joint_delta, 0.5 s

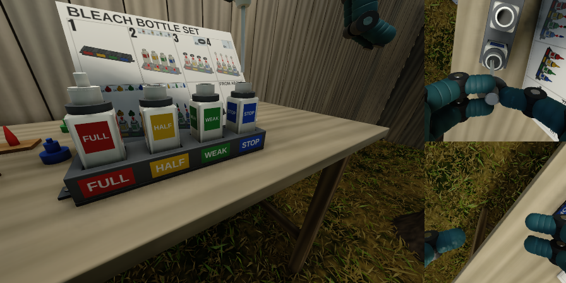R joints 139 86 -93 134 115 -83 6, 359 -200 173, 0 1 -100, 39 92 1, 52, tips 0 -35 132, 12 34 134, -12 34 133. L joints 133 34 -71 76 -70 102 114, 484 -45 249, -4 -2 -100, 77 63 -4, 3, tips 0 11 130, 12 -8 131, -12 -8 130. Torso joints 390. Base. Head 0 25. Camera 189 0 148, 91 0 -42, 0 -100 0

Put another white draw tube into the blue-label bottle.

R500501500500500501499501t500499500i500500500m500500500 L496481494480489488496499t500500499i500500500m500500500 B500500500
